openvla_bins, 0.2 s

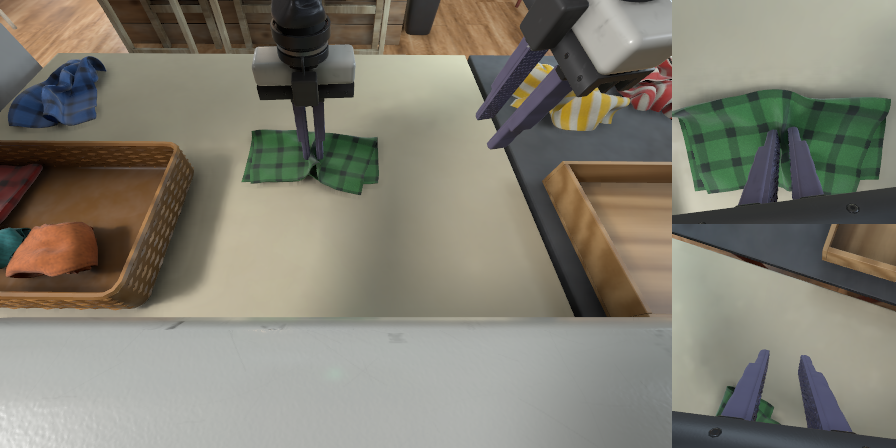R 209 -130 352, 0 31 95, 17 94 -31, 36. L -41 -133 482, 0 50 87, 100 -4 3, 12. Base. Head 0 60. Camera 1145, 0 -50 -87

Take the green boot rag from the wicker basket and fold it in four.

128 128 128 128 128 128 72 128 128 128 127 128 128 24 128 128 128 128 128
